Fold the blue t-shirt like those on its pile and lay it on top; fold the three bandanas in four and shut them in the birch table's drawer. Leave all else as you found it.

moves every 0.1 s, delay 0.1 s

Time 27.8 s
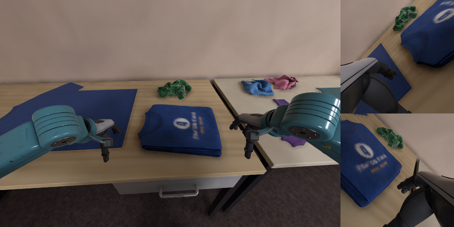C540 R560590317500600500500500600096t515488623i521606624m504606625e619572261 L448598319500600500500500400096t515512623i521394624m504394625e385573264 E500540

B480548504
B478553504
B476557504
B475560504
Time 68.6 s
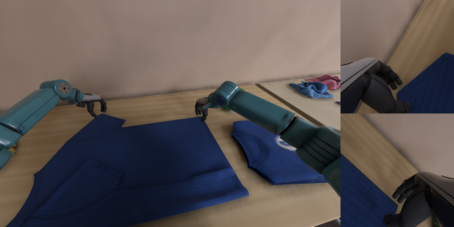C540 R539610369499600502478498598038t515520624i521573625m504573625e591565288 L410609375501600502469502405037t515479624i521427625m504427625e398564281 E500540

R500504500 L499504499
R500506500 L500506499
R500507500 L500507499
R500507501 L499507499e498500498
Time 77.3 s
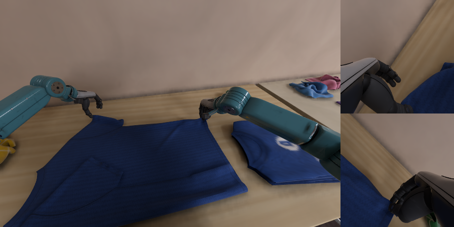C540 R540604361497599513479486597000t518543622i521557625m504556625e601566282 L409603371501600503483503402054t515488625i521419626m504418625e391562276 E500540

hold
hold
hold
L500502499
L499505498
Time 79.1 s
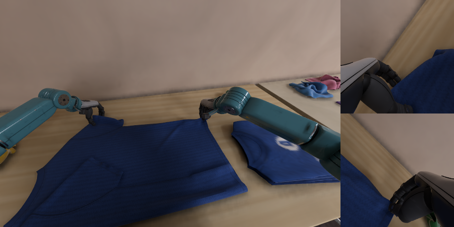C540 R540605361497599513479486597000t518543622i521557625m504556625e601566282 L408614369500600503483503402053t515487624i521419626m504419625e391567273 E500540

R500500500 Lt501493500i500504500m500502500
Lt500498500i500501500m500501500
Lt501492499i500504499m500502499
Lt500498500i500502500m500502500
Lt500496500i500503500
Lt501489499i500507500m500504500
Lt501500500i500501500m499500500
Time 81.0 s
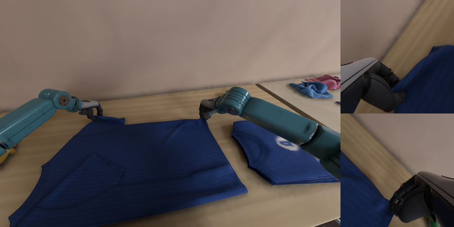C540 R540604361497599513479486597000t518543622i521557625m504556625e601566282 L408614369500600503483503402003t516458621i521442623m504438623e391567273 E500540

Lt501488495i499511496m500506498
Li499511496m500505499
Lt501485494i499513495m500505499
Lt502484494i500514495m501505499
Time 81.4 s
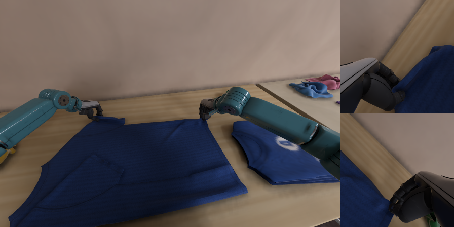C540 R540604361497599513479486597000t518543622i521557625m504556625e601566282 L408614369500600503483503402000t516458621i521443624m504442623e391567273 E500540

Lt502483493
Lt502483493i499515494m500505498
Lt501482492i498516493m500505498
Lm500505498
hold
Lm500505498
Li499517493
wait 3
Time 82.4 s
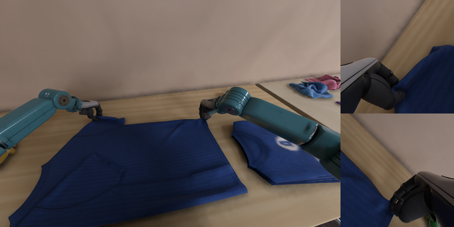C540 R540604361497599513479486597000t518543622i521557625m504556625e601566282 L408614369500600503483503402000t515457621i519443625m504444623e391567273 E500540

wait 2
L501497499500499500500
L501493497
L501487495501499499500
L501484494502498499500
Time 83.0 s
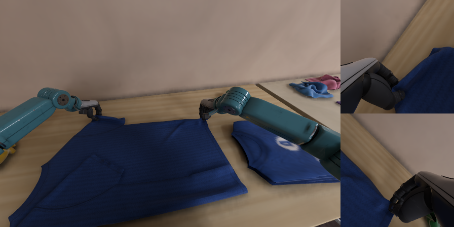C540 R540604361497599513479486597000t518543622i521557625m504556625e601566282 L409610367501600504484504401000t515457621i519443625m504445623e389566272 E500540

L501483493502497500500
L502483493502498500500
L502483491502498499500
L502484490502497499500
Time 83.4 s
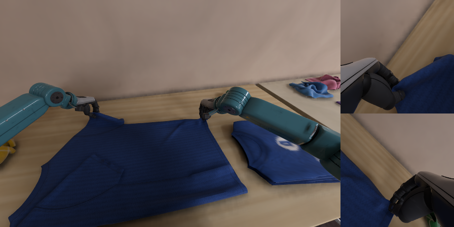C540 R540604361497599513479486597000t518543622i521557625m504556625e601566282 L409604365501600507487507401000t515457621i519443625m504445623e385564268 E500540

L502484489503496500500
L503484490503497500500e490492490
L503484490503497499500
L502485490503497499500
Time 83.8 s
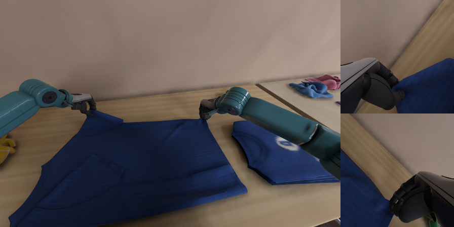C540 R540604361497599513479486597000t518543622i521557625m504556625e601566282 L410597361501599511492511401000t515457621i519443625m504445623e381562264 E500540

L502488491502498500500
L502491494501498500500
L501495497501499500500
hold
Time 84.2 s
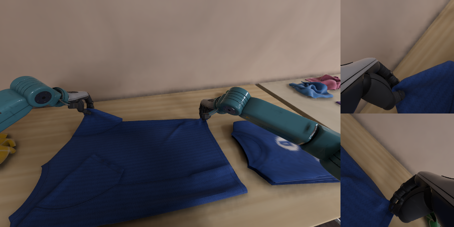C540 R540605361497599513479486597000t518543622i521557625m504556625e601566282 L411593358501599514495514401000t515457621i519443625m504445623e379561262 E500540

hold
hold
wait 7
R500499499501500501500 L500497497501499500500
R501498497502500501500 L501493492502498500500
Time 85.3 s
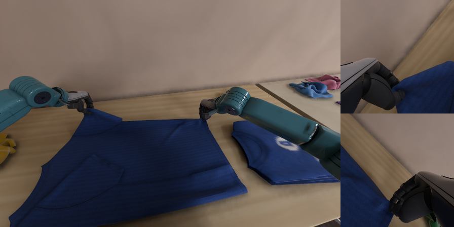C540 R541604361497599514479485597000t518543622i521557625m504556625e602566281 L411593357501599515496515401000t515457621i519443625m504445623e379560261 E500540

R501497495503500501500 L503489487503496500500
R501497495504500501500 L503486484504495500500
R501496495504500501500 L504485482504495500500
R501496494504500501500 L503485481504495500500
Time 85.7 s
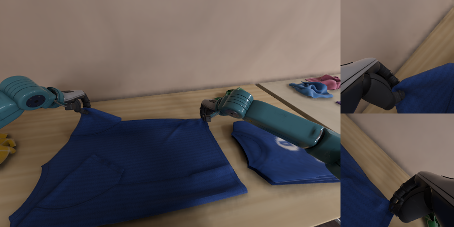C540 R541603359495598519479481596000t518543622i521557625m504556625e604567279 L412588351499598520502520402000t515457621i519443625m504444623e375559256 E500540

R500496494504500501500 L503486481504495500500
R501497494504500501500 L504487481504495500500
R501498493505500501500 L505489480504494500500
R502498493505500501500 L504492479505493500500
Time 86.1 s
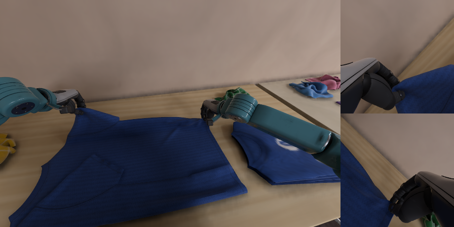C540 R541602356494597525479474594000t518543622i521557625m504556625e607568277 L414582344498596526509526404000t515457621i519443625m504444623e372557251 E500540

R501498493505500501500 L504493478505493501500
R501499492505500501500 L504494478505493501500
R501499493504500500500 L504495482504494501500
R501499495503500500500 L503496487502496500500
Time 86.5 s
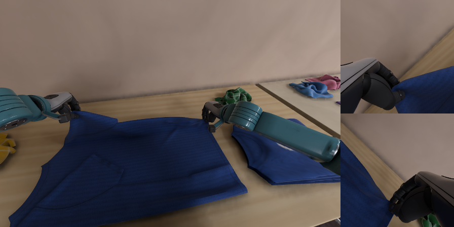C540 R542601354493594532480467592000t518543622i521557625m504556625e610569273 L415579335494594533518534408000t515457621i519443625m504444623e370555246 E500540

L501499493501498500500
L501500498
hold
hold
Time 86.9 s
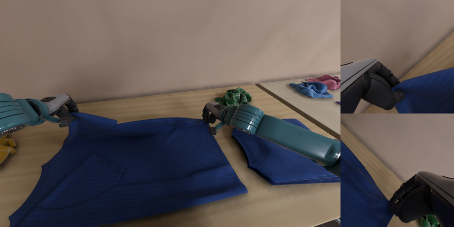C540 R542601353493594533480466592000t518543622i521557625m504556625e611570273 L416579333493594534520535408000t515457621i519443625m504444623e370555246 E500540

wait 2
B499500500
R501500501 L500500502 B498499501
R501500502500501500500 L501500504 B497498503
R502500503 L502500507500501500500 B496498504
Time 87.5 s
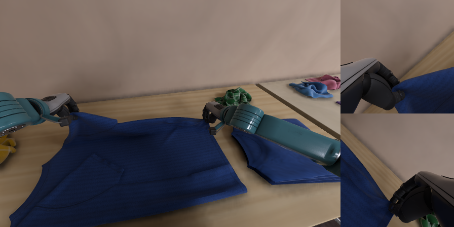C540 R542601354493594533480466592000t518543622i521557625m504556625e610570273 L416579334493594534520534408000t515457621i519443625m504444623e370555247 E500540

R503500504500501500500 L502500509 B495498505
R504499505500501500500 L503500511500501500500 B494497506
R505500507500502500500 L504500513500502500500 B492496507
R506500508500502501500 L505500515500502500500 B491495508
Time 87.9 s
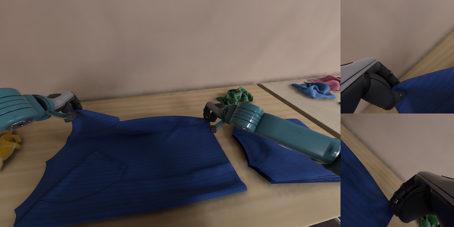C540 R544601356494594533482466592000t518543622i521557625m504556625e610569273 L417579339494594533518534408000t515457621i519443625m504444623e372557250 E500540

R506500507501502500500 L505499516500502500500 B490495510
R507500508500502500500 L506500518501502500500e507502514 B489495511
R507500509500502500500 L506500519501503500500 B487494511
R507499510500503500500 L506499521 B487493512
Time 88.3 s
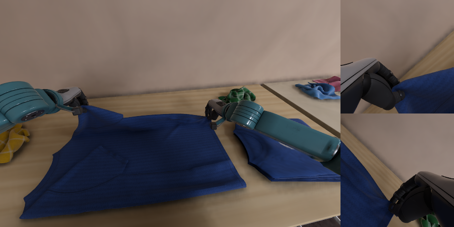C540 R547600360495594534485466593000t518543622i521557625m504556625e610569274 L420579347495594534514534407000t515457621i519443625m504444623e375558257 E500540

R508500510500503500500 L507499522500503500500 B486493512
R509501511500503500500 L507501523500503500500 B486493513
R509500510500503500500 L508500522500503500500 B486493513
R509499510501503500500 L509499523501503500500 B486493514
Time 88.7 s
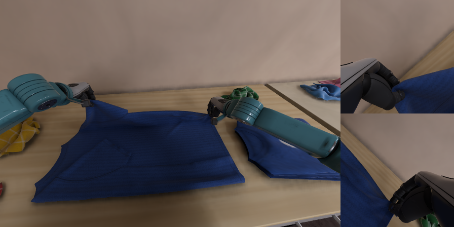C540 R550600364496594534489466593000t518543622i521557625m504556625e609569275 L423579356496594534511534407000t515457621i519443625m504444623e380560263 E500540

R510500511501503500500 L509500523 B485493514
R510500511500503500500 L509500523500502500500 B485493514
R509500510500503500500 L509499522500503500500 B485493513
R509500510500502500500 L509500522500503500500 B486493513
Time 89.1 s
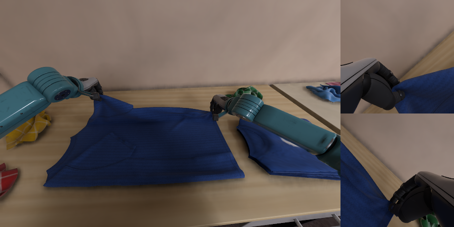C540 R554600368497594534493466594000t518543622i521557625m504556625e608568276 L427579365497594534508534406000t515457621i519443625m504444623e386562270 E500540

R509500509500502500500 L509500521501503500500 B487493512
R509500509500503500500 L509500520501502500500 B487493512
R508500508 L508500519500502500500 B488494511
R508499507500502500500 L508500517500502500500 B489495511
